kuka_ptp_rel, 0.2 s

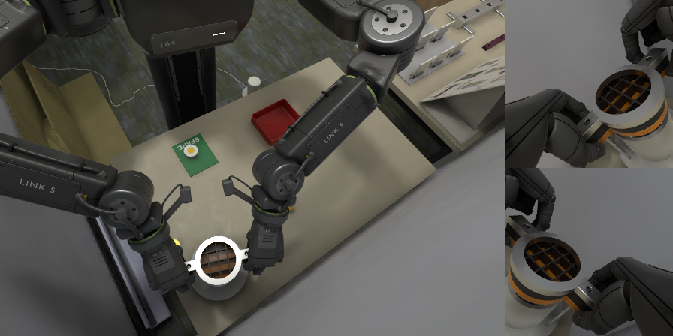R joints 101 49 -117 109 48 -48 82, 573 -174 142, 8 11 -99, 100 3 8, 14, tips 13 21 104, 20 49 105, 5 46 105, -9 35 47, -18 35 43. L joints 99 15 -116 88 59 -40 75, 594 -46 141, 4 -13 -99, -93 36 -9, 14, tips 13 -21 104, 20 -49 105, 5 -46 105, -8 -35 47, -18 -35 43. Torso joints 718. Base. Camera 640 -125 722, -35 24 -90, 38 92 10

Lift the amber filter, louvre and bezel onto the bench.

R: PTP_REL {A1 0.48, A2 0.09, A3 0.11, A4 0.13, A5 0.66, A6 -0.20, A7 -0.43}
R: GRIP(0.0)
R: SET_middle({middle_x 0.2, middle_y 1.0, middle_z 0.7})
L: PTP_REL {A1 0.43, A2 0.07, A3 0.15, A4 0.06, A5 0.68, A6 -0.14, A7 -0.46}
L: GRIP(0.0)
